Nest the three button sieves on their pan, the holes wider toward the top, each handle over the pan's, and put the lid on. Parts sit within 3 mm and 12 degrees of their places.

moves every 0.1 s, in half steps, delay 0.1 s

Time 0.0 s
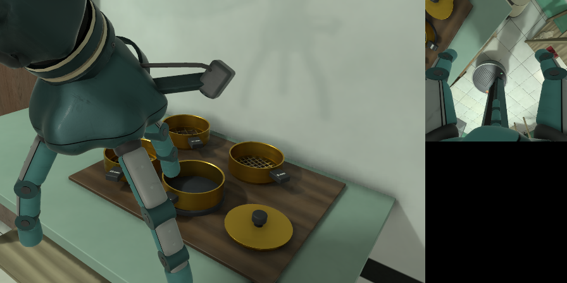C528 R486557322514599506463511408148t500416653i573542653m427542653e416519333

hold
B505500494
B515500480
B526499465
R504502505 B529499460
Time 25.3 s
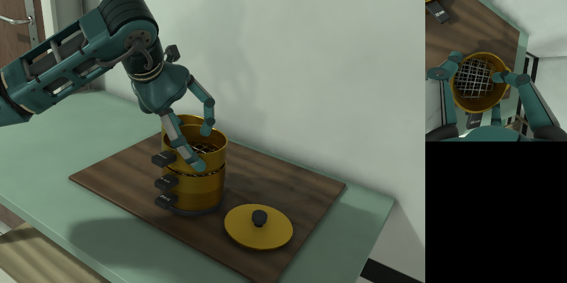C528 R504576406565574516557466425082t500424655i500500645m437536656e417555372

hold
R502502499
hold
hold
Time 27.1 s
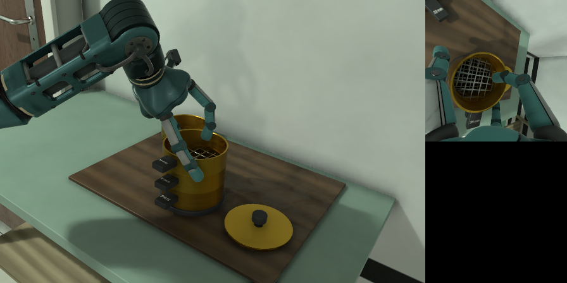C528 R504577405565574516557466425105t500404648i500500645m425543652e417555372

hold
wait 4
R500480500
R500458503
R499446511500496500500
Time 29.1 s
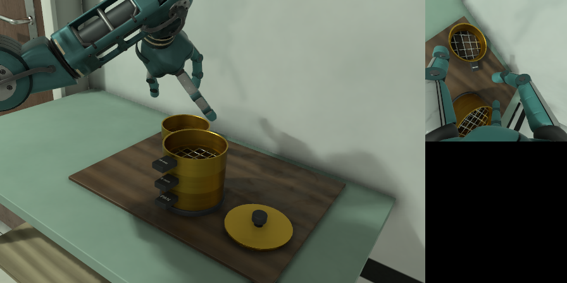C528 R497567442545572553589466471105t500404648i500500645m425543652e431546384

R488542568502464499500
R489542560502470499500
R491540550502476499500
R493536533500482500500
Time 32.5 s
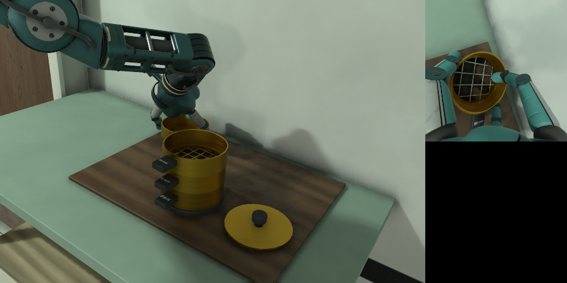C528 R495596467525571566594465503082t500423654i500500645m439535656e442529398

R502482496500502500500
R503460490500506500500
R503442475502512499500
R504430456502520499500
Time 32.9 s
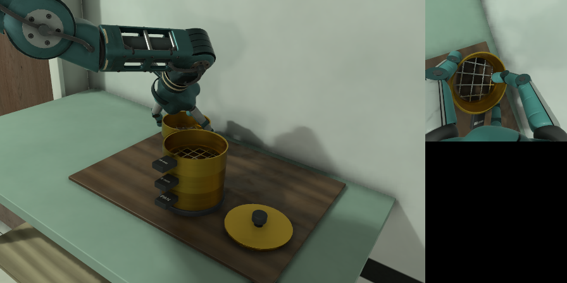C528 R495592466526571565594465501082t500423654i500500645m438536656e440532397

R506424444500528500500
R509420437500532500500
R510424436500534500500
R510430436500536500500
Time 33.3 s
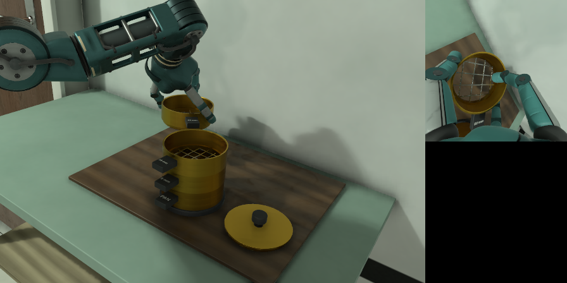C528 R497576455538571559592465483082t500423654i500500645m438536656e433542389

R512444434502536499500
R511462433502536499500
R511476433500536500500
R511484433500536500500
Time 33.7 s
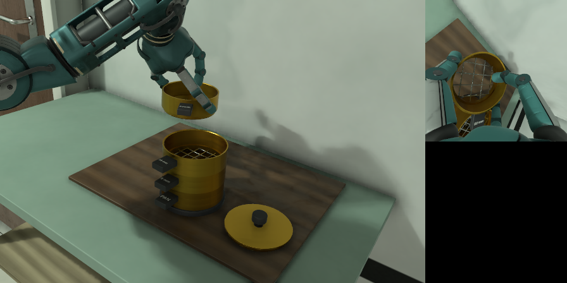C528 R499566442550571549586465463082t500423654i500500645m438536656e429547383

R511490433500534500500
R512494434500534500500
R510496436499534498500
R510496438499534498500
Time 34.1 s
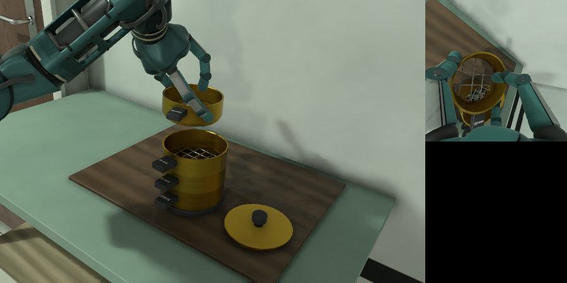C528 R502562425562571533572465439082t500423654i500500645m438536656e425550378

R508496445500530500500
R507498454500524500500
R505498468500518500500
R505498478500512500500
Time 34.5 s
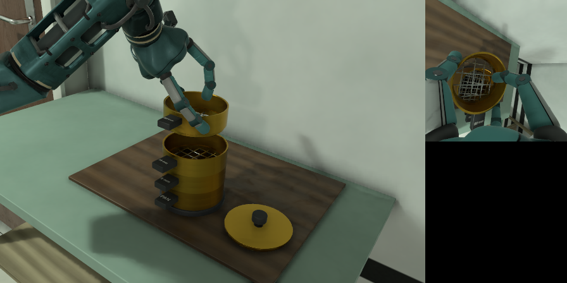C528 R503562414568571520558465426082t500423654i500500645m438536656e422553375

R502498486498508501500
hold
R500498500
hold
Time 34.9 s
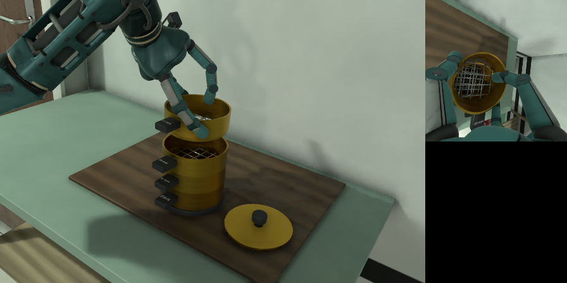C528 R504562410569571514552465422082t500423654i500500645m438536656e421553375

hold
hold
R498504488
R497506477
R499508476499500498500
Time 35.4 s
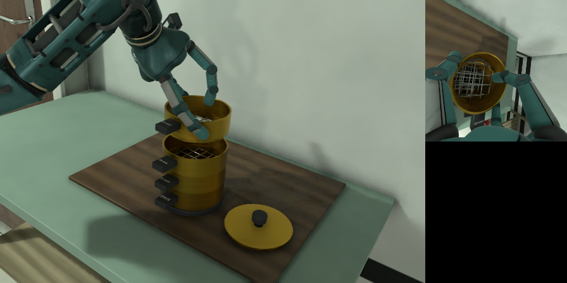C528 R504562408569571514552465422082t500423654i500500645m438536656e421553374

R499508483
R498512491
R499514498
R500516500
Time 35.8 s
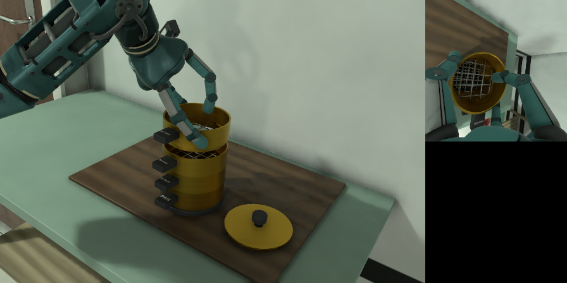C528 R504565405570570513551464422082t500423654i500500645m438536656e419554372

R500516500
R499516498
R499512498
hold
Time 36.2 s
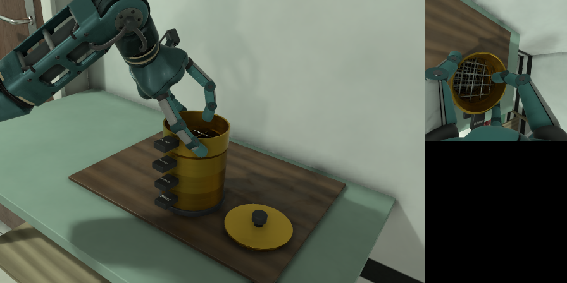C528 R504568405570571513551464422082t500423654i500500645m438536656e418555372

R500500500
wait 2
Rt500492499m495503500
Rm493504499
Rt500491497m492505498
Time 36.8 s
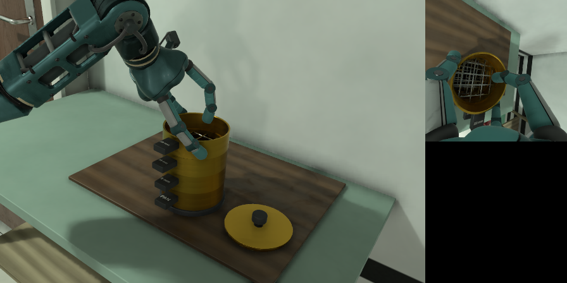C528 R504569405570571513551464422084t500422654i500500645m437536656e417555372

R500502500t500488495m490506496
Rt500488495m492505496
Rm495503497
R500500500t500498499
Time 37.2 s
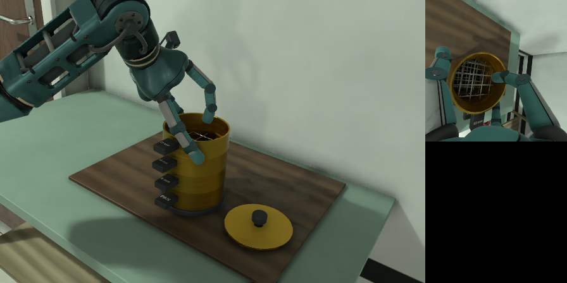C528 R504569405570571513551464422104t500405648i500500645m425543653e417555372

Rm500500499
hold
hold
R500480500
R500460500
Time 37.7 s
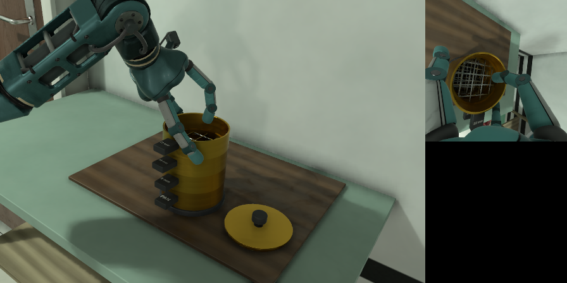C528 R504569405569571513552464422105t500404648i500500645m425543651e417555372

R503452498
R505458493
R513468487
R520482484
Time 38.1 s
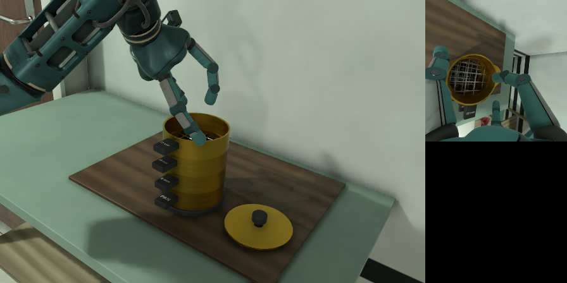C528 R505559404570570513551464422105t500405648i500500645m425543651e422553373

R516494488
hold
hold
R500498500
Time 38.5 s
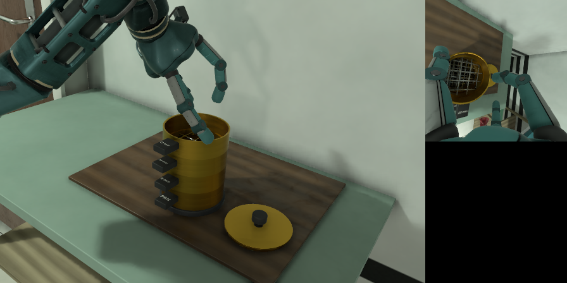C528 R507558402569571513552464422105t500405648i500500645m425543651e425551372

R503498498t500514504i516509505m505497501
R517500486499502506500t500520504i529517507m509495501
R533502474499502511500t500522503m512493501
R552502456498502517500t500518501m511494500
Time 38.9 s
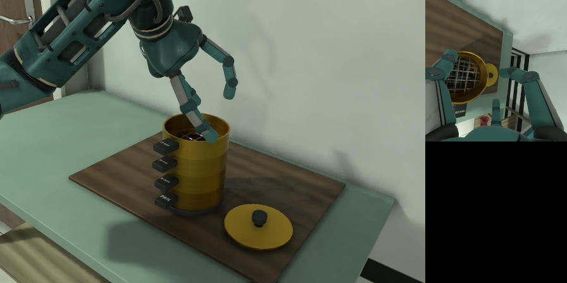C528 R510558400568572512552465422103t500421652i518511651m432539653e427550372

R566506445497502522500t500517500m510494500
R574510439497504525500t500517500m510494500
R571518441496504524500t500516500m510494500
R560538450495502519500t500512500m510494500
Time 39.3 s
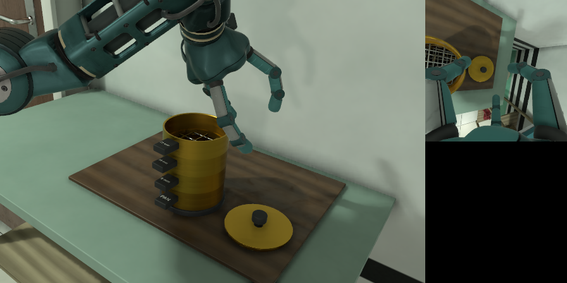C528 R523560388555583510555472421086t500443653i529517653m445532653e441540367

R547562460495502517500t500510500m510494500
R533580471497502512500t500511500m510494500
R521590481498502507500t500512500m510494500
R508586491t500511500m510494500
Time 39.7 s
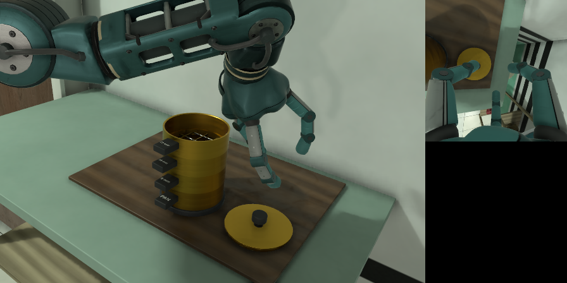C528 R532571381546588507557477421069t500456653i529517653m456526653e451529364

R503574498500500500500t500506500m510494500
R500554500i499499500m501499500
R498536501t500508498i491495497m508495498
R498520501t500501500i500500499m502499500
